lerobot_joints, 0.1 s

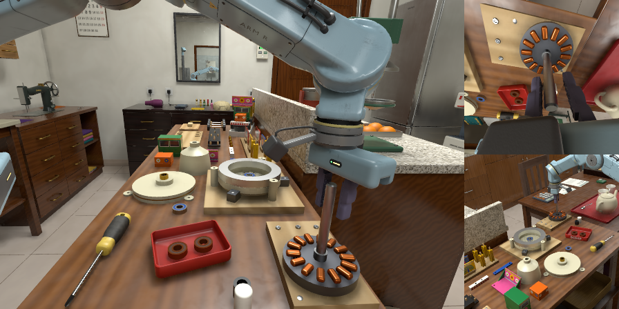R joints 31 63 -6 55 -15 74 -51, 626 -379 137, -1 0 -100, -11 -99 0, 28. Torso joints 582. Base. Camera 323 -576 312, 53 79 -31, 84 -55 2
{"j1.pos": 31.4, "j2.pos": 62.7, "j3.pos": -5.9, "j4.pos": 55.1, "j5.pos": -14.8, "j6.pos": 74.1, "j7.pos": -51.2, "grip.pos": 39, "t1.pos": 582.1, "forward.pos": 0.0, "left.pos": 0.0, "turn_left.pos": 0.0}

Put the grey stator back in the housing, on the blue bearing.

{"j1.pos": 31.6, "j2.pos": 63.3, "j3.pos": -5.9, "j4.pos": 54.6, "j5.pos": -14.7, "j6.pos": 73.8, "j7.pos": -51.2, "grip.pos": 27, "t1.pos": 582.1, "forward.pos": -0.1, "left.pos": -0.1, "turn_left.pos": 0.0}
